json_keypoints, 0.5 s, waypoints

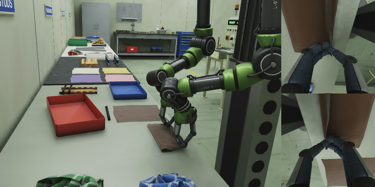R 230 -102 847, 0 0 -100, 100 -1 0, 0, tips 0 -7 145, 12 4 147, -12 5 147. L 230 93 846, 0 1 -100, -100 0 0, 0, tips 0 6 145, 12 -4 147, -12 -4 147. Base. Camera 609 937 1316, -21 -93 -29, -98 21 4
{"right": {"points": [230.1, -102.1, 966.8, 220.5, -102.0, 846.8, 240.5, -102.2, 846.9], "thumb": [0.0, -6.7, 145.1], "index": [11.5, 4.2, 147.3], "middle": [-11.5, 4.7, 146.7]}, "left": {"points": [231.0, 91.9, 966.5, 220.4, 92.6, 846.5, 240.4, 92.6, 846.4], "thumb": [0.0, 6.3, 145.1], "index": [11.5, -4.2, 147.1], "middle": [-11.5, -4.4, 146.7]}, "base": [0.0, 0.0, 0.000]}

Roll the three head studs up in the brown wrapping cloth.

{"right": {"points": [229.8, -101.9, 966.8, 207.3, -102.1, 846.7, 253.7, -102.4, 846.9], "thumb": [0.0, -23.7, 144.9], "index": [11.5, 23.2, 146.6], "middle": [-11.5, 23.3, 146.5]}, "left": {"points": [230.5, 91.8, 966.6, 208.2, 92.6, 846.6, 252.8, 92.5, 846.6], "thumb": [0.0, 22.8, 145.0], "index": [11.5, -23.3, 146.5], "middle": [-11.5, -22.0, 146.6]}, "base": [0.0, 0.1, 0.000]}
